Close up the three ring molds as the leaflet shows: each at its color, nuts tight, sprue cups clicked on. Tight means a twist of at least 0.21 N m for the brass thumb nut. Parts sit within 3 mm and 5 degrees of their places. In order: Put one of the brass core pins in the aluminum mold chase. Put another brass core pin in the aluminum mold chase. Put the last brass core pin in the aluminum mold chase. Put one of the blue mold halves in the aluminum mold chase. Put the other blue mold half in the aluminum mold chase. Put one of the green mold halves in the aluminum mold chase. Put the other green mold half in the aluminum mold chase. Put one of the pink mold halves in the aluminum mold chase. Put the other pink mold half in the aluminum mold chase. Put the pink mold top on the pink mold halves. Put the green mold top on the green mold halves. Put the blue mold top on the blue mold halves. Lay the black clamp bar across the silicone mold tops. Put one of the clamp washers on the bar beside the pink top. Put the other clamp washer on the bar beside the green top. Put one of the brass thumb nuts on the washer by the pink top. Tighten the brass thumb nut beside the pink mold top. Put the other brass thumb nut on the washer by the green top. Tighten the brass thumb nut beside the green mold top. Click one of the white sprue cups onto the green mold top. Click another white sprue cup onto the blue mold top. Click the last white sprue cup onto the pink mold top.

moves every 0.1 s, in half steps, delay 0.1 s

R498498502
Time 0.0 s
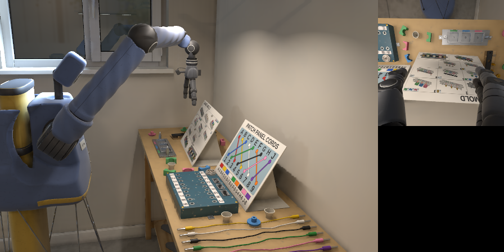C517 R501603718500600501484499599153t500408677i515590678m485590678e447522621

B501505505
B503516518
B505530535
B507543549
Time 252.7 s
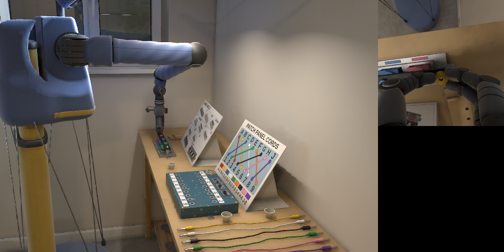C517 R456670784500600500499500600018t500478658i515516659m485521660e503543697

Rt500499500i500501500m500501500
Rt500497500i500503500m500502500
Rt500496500i500504500m500504500
Rt500496500i500505500m500504500
Rt500497500i500503500
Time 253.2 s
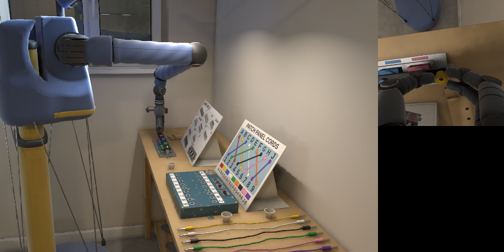C517 R456670784500600500499500600024t500475658i515519659m485523660e503543697

Rt500499500i500505500m500501500
hold
hold
hold
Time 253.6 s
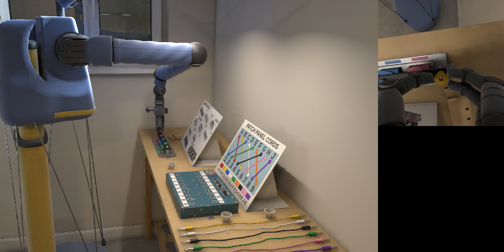C517 R456670784500600500499500600029t500473658i515524660m485525660e503543698

hold
R498494502
R496482502
R498472502t500498501i500503501m500502500
R506470508t500498501
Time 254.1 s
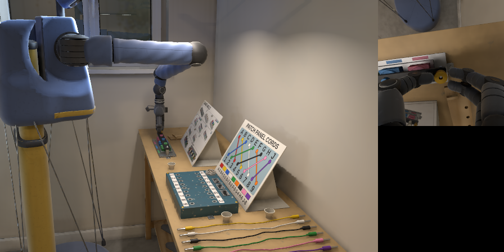C517 R456668785500600500499500600030t500473658i515525660m485525660e503542697

R514474516500496500500t500499500
R529480527500486500500i500501500
R545484541498474500500
R562490556498456500500e493476528
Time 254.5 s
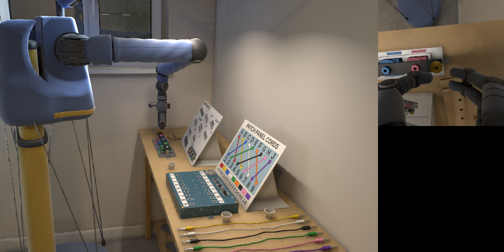C517 R461663789499600500491500600033t500472659i515527660m485527660e503539698

R570494564500444500500e489472534
R576496568502438498500e485478540
R576494568502436498500e483476544
R576496568500436500500
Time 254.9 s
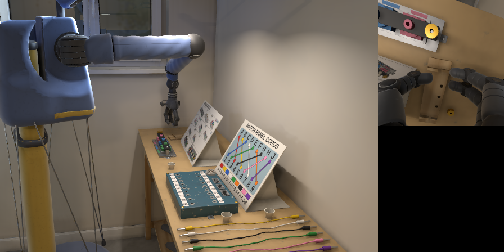C517 R477662803499600500452500587033t500472658i515527660m485527660e500533706

R578500570500436498500
R578504570502436498500
R576508568502436498500e466492569
R574514566502436498500e462498573
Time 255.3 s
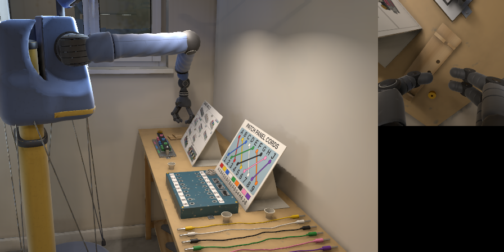C517 R495663817499600499416499555033t500472658i515527660m485527660e495530718

R570522564502438498500e456512579
R562530556502444498500
R549536547502454498500
R539536537502468498500e469554549
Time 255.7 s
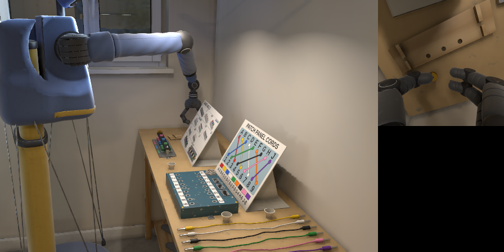C517 R508668829499600499402499518033t500472659i515527660m485527660e487530734

R529530527502482498500e479562535
R516526516e485554522
R506520508e490544516
R500516502e492536508
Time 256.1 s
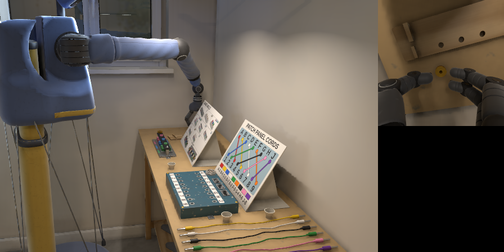C517 R516676835499600500400499502033t500472659i515527660m485527660e482540742

R496508500500500498500e494530506
hold
R496500500
hold
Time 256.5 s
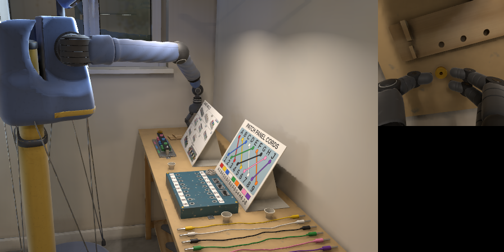C517 R516678836500600500400500501033t500472659i515527660m485527660e482544741

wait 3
R496498498
hold
hold
R498498500
